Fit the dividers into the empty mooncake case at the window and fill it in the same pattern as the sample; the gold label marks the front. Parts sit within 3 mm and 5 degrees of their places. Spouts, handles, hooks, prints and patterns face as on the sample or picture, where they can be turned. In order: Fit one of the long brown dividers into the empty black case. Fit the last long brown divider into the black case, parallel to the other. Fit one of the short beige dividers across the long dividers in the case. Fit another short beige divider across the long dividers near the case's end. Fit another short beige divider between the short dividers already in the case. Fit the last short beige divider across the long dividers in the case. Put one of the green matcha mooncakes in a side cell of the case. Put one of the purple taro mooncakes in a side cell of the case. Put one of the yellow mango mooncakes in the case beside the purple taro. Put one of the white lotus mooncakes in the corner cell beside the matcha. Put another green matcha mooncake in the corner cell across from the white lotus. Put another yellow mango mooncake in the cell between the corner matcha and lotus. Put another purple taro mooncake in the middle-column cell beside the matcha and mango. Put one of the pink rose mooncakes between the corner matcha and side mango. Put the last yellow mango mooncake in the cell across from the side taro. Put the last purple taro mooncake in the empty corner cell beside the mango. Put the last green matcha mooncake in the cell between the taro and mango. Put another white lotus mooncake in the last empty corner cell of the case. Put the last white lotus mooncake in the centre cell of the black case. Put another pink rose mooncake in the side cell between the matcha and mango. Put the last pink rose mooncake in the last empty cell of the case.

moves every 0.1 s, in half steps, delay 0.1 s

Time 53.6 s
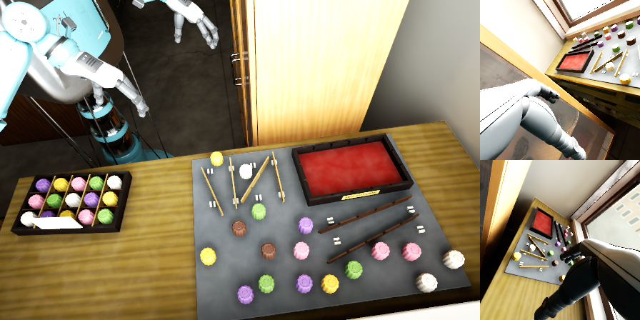C554 R425621379500600500595500469096t515488623i521606624m504606625e355609342 L459634458500600500405500531096t515512623i521394624m504394625e445600538

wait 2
L501504496499502502500
L501508488498508506500e495514496
L500512480498512509500e492526494
L499518474494516511500e487536490
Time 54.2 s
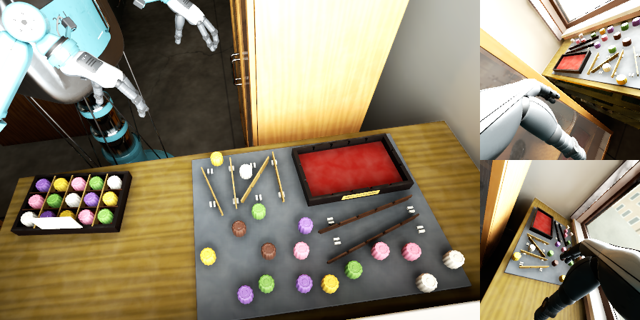C554 R425621379500600500595500469096t515488623i521606624m504606625e355608342 L459636456496600499407497535096t515512623i521394624m504394625e444603537

L502524471492520514500e483544492
L506530469489522514500e476552492
L510536467486524515500e470560490
L513542470482524514500e462566491
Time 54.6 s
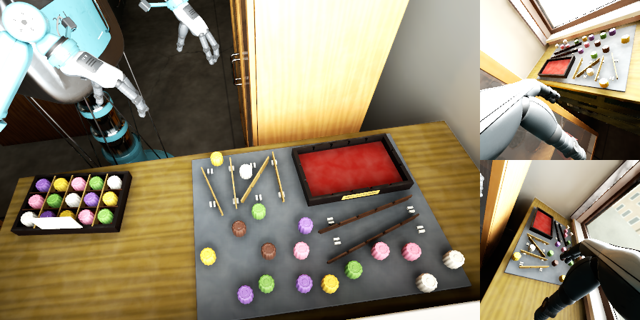C554 R425621379500600500595500469096t515488623i521606624m504606625e355609342 L459641450486599494413491548096t515512623i521394624m504394625e441610535

L518550476479524514500e453570492
L525562487476522512500e442572494
L530578497474516508500e432576496
L532594514474510505500e424574498
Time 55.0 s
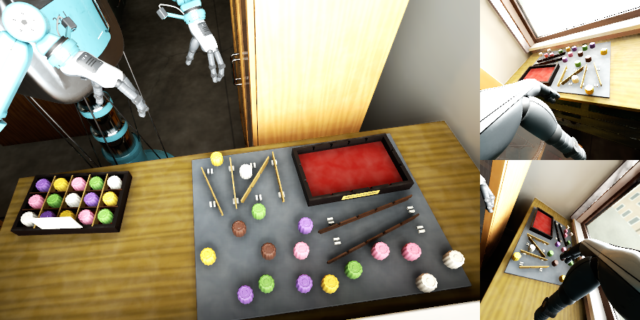C554 R425621379500600500595500469096t515488623i521606624m504606625e355609342 L464655445474594480424493565096t515512623i521394624m504394625e427629533

L531614536476504502500e414572500
L524634558478498499500e405566503
L510656580485490496500e396558504
L490672603494484495500e392550506
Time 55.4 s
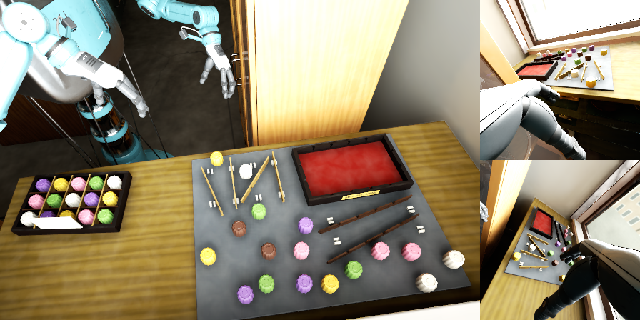C554 R425621379500600500595500469096t515488623i521606624m504606625e355608342 L469683456473590465423502564096t515512623i521394624m504394625e408643533

L465684626502480494500e387542510
L434690646512476494500e384532510
L404686660521476499500e387520510
L373676667529478502500e393510509
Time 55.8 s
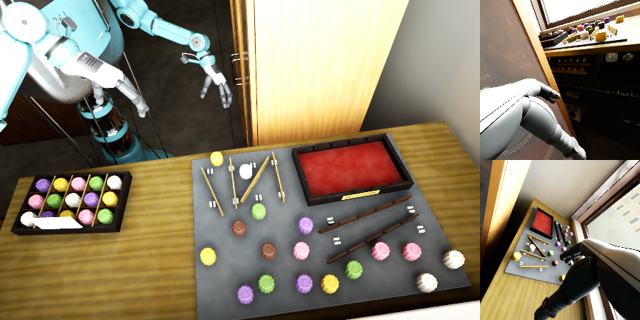C554 R425621379500600500595500469096t515488623i521606624m504606625e355608342 L456723486481592467414500551096t515512623i521394624m504394625e384649536

L349658669533482503500e397504510
L333634664537486508500e403496509
L323608654537488511500e412490506
L325582638536490512500e424486505
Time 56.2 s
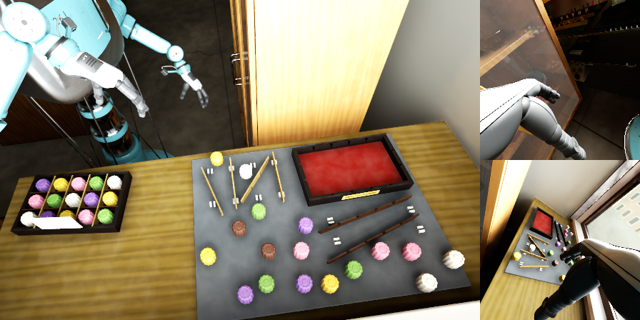C554 R425621379500600500595500469096t515488623i521606624m504606625e355609342 L426750518479597485409487540096t515512623i521394624m504394625e368650537

L337558620532494514500e435486503
L359538597528498513500e448486503
L386524574522498511500e459488501
L420514550516498509500e473490499
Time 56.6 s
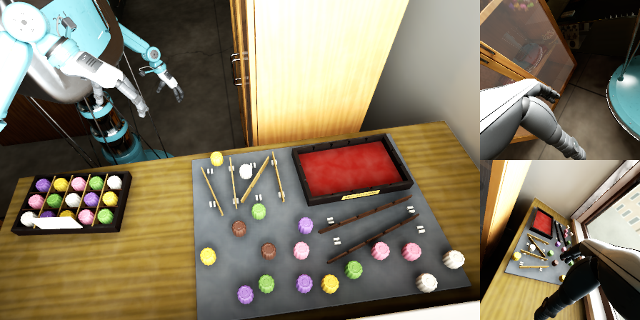C554 R425621379500600500595500469096t515488623i521606624m504606625e355609342 L390761545470595507410469530096t515512623i521394624m504394625e352646539

L455506526509500504500e486496499
L486502509
L497502500502500501500
hold
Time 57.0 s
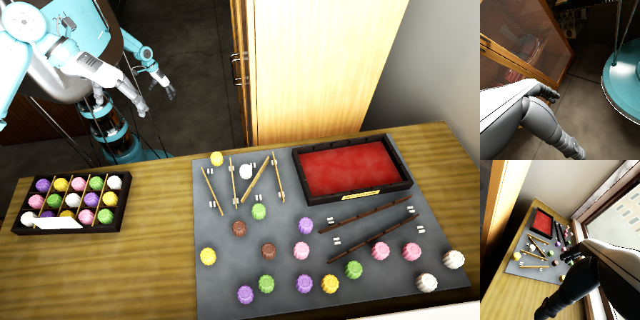C554 R425621379500600500595500469096t515488623i521606624m504606625e355609342 L384762548468594511410466529096t515512623i521394624m504394625e350645539

L501500498
hold
R504500491501504498500
R516502472502514497500
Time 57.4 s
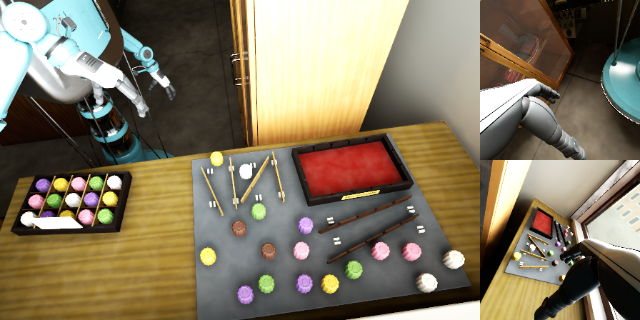C554 R425621378500600500595500468096t515488623i521606624m504606625e355609342 L384762548468594511410466529096t515512623i521394624m504394625e350645539

R527506445504528495500
R535510414505544494500e490510503
R537516382506556492500e486514505
R529526356504566491500e482516504
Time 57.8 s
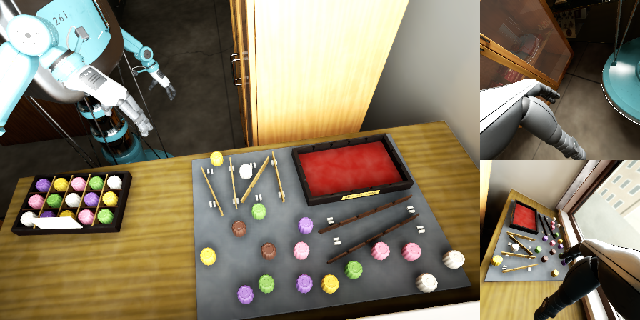C554 R432623361505600504581498442096t515488623i521606624m504606625e353610343 L384762548468594511410466528096t515512623i521394624m504394625e350645539

R514536330502574491500e479514501
R491546310498578493500e476514502
R463552301494582495500e475514503
R433558301488582499500e474512505
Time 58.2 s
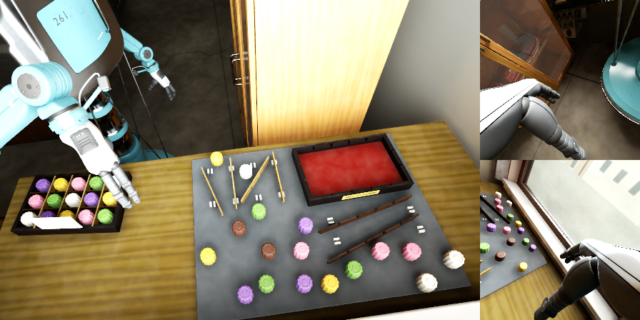C554 R431632322511599499537495407096t515488623i521606624m504606625e348613343 L384762548468594511410466528096t515512623i521394624m504394625e349645539

R406562313483578502500e472512504
R388560333481570506500e473512502
R379554358481562508500e476510502
R381544385482552511500e480506503
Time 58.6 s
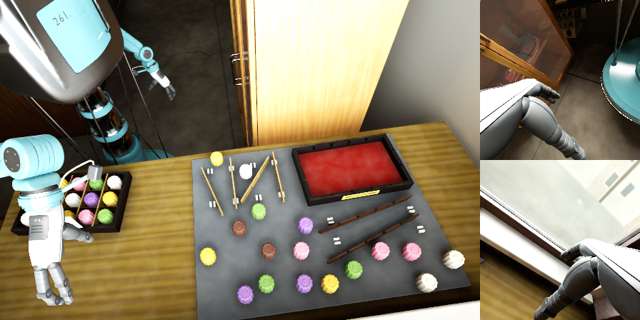C554 R412643289504599486492486401096t515488623i521606624m504606625e344615344 L384762548468594511410466529096t515512623i521394624m504394625e350645539

R394534415484542511500e485506504
R418526443488530509500
R448516466492518507500
R476506485
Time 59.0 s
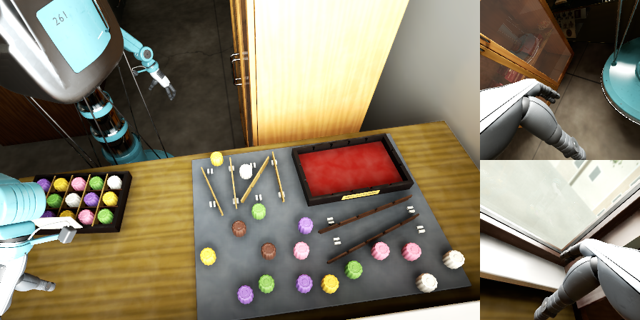C554 R390650272492597477466476409096t515488623i521606624m504606625e340616344 L384762548468594511410466529096t515512623i521394624m504394625e350645539

R492502497499502502500
hold
hold
hold
B503500504
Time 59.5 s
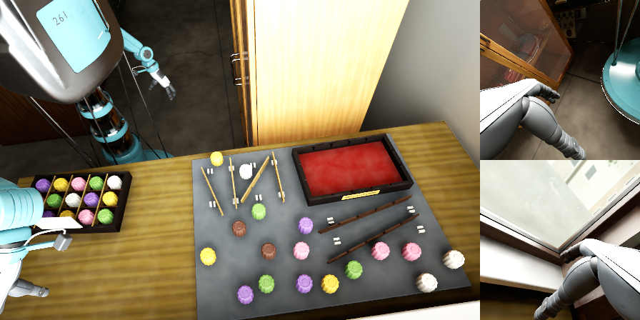C554 R389651271491597477466475409096t515488623i521606624m504606625e339616344 L384762548468594511410466529096t515512623i521394624m504394625e350645539

B509499513
B517498525
B525498537
B532498548
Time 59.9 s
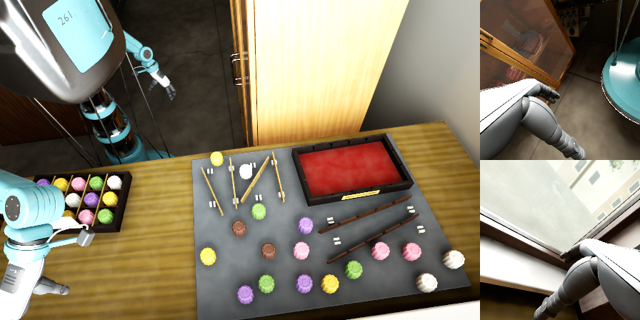C554 R404650272493597476471475408096t515488623i521606624m504606625e348616342 L384762548467594509409466524096t515512623i521394624m504394625e350645537

B537498557
B542498564
B546498569
B549498573
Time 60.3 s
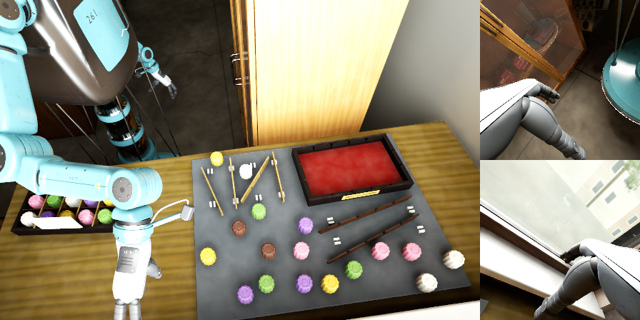C554 R463650282498597475491475404096t515488623i521606624m504606625e396616339 L386762548466594502406466504096t515512623i521394624m504394625e355645530

B550499575
B550499576
B549498574
B546498569
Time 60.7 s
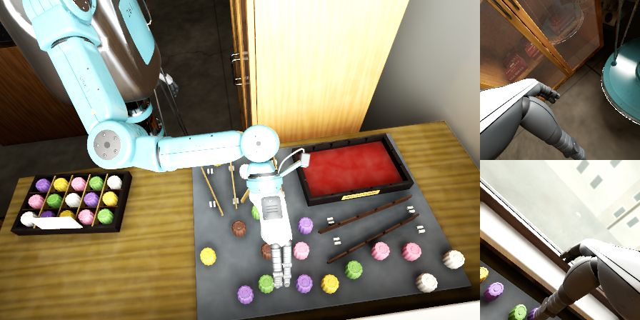C554 R518651304502597475510475404096t515488623i521606624m504606625e434616344 L388762548466594495407466485096t515512623i521394624m504394625e360645525

B542498563
B537498555
B530499546
B523499536
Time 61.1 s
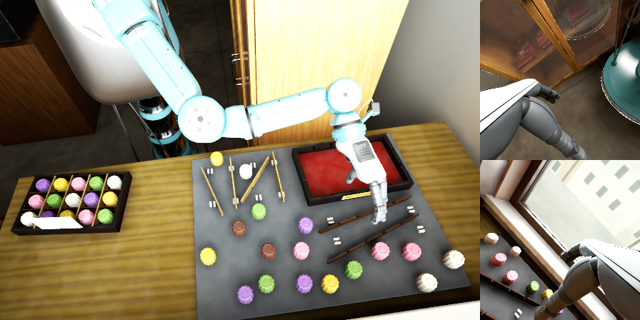C554 R562651333507597476528475407096t515488623i521606624m504606625e475616358 L389762549468594489412466468096t515512623i521394624m504394625e367645520

B516499526
B509499514
hold
hold
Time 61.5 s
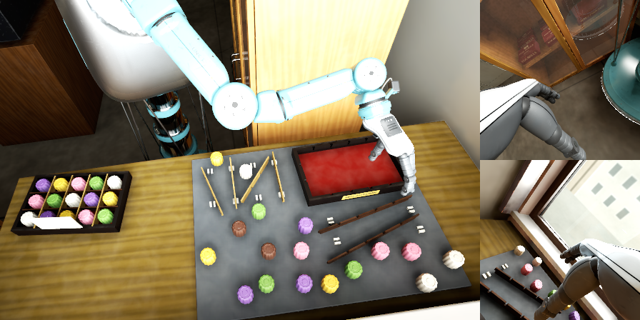C554 R577651345508597477534475409096t515488623i521606624m504606625e491616366 L389762549469594486414466462096t515512623i521394624m504394625e370645519

hold
hold
hold
hold
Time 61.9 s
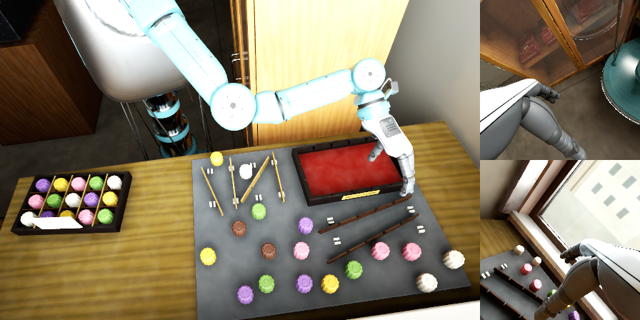C554 R576651345509597477534475409096t515488623i521606624m504606625e491616366 L389762549469594486414466462096t515512623i521394624m504394625e370645519

hold
hold
R500510500e500520510 L500510500e493506510
R500526500e500546517 L498524499e487518518
R500542503e500564523 L497540500e486530525
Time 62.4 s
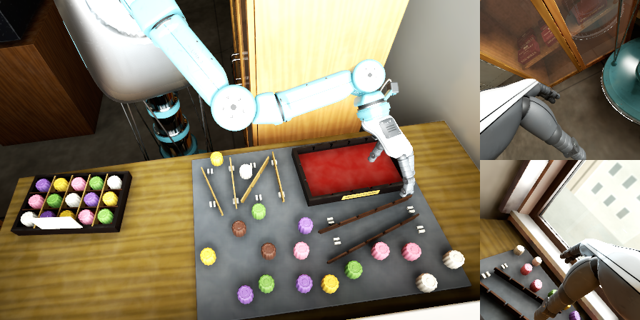C554 R576652345509597477534475409096t515488623i521606624m504606625e491617367 L389764549469594487414466462096t515512623i521394624m504394625e370646520

R502552501e501570526 L499550502e495538534
R500554500e501568526 L499552502e499538537
R500544500e501560518 L500544500e497536528
R500538500e502556517 L500540500e494534521
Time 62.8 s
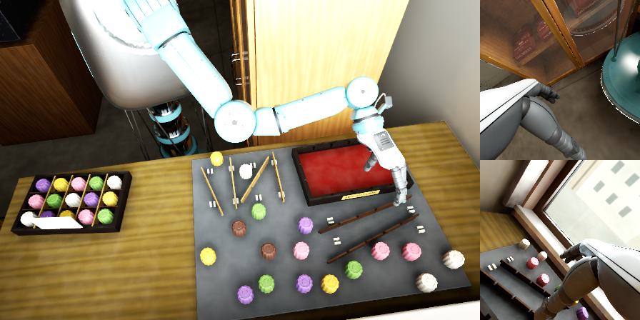C554 R576663345509597477534475409096t515488623i521606624m504606625e491631372 L389774549468594487414466462096t515512623i521394624m504394625e368653526

R500540500e504558518 L500540500e495534524
R500540500e504560521 L500540500e495534526
R500532500e506560522 L502534501e490532520
R500520500e506552525 L503522502e486524509
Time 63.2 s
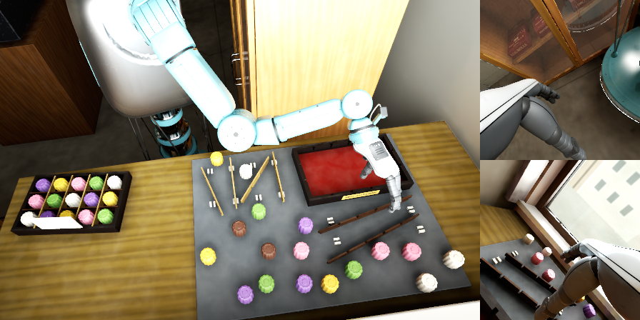C554 R576672345509597477534475409096t515488623i521606624m504606625e491647377 L389784549469594487414466462096t515512623i521394624m504394625e367662532

Re506530522 Le490508507
hold
hold
R500502500
